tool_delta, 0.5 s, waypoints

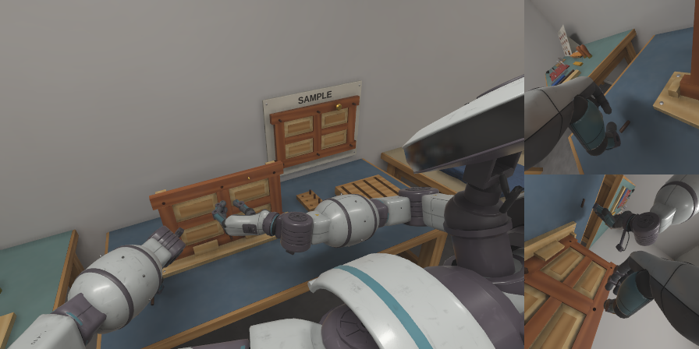R -145 544 759, -37 0 93, -93 0 -37, 20, tips 21 38 153, 34 78 155, 10 79 155. L -428 751 622, -5 100 0, 99 5 -11, 11, tips 24 -36 133, 26 -80 136, 8 -54 93. Base. Camera 1610, -4 50 87, 100 9 0

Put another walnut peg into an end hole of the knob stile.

R500500500500500500501t500500500i500501500m500500500 L500503523494499457499t500500500i500500500m500500500 B500500500
